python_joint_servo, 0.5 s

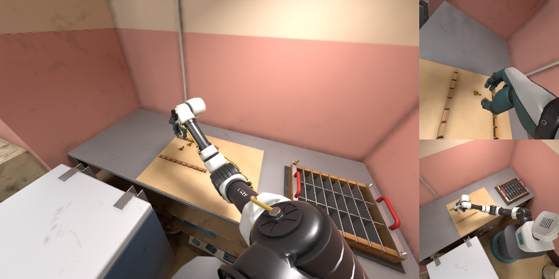R joints 41 26 83 26 -87 -3, 599 -410 144, 0 0 -100, 100 -1 0, 28, tips 15 25 124, 24 68 125, 6 68 125, -10 40 66, -21 39 60. Torso joints 358. Base. Head -45 38. Camera 68 -66 630, 53 -56 -64, -71 -70 2
arm.servo_j([0.721, 0.462, 1.452, 0.453, -1.511, -0.052])
arm.gripper.move(0.028)
arm.move_thumb(0.015, 0.025, 0.124)
arm.move_index(0.024, 0.068, 0.125)
arm.move_middle(0.006, 0.068, 0.125)
arm.move_ring(-0.010, 0.040, 0.066)
arm.move_little(-0.021, 0.039, 0.060)
torso.move(0.358)
base.move(0.000, 0.000, 0.000)
head.move(-0.794, 0.665)

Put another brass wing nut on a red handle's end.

arm.servo_j([0.798, 0.400, 1.130, 0.373, -1.281, -0.113])
arm.move_thumb(0.015, 0.026, 0.124)
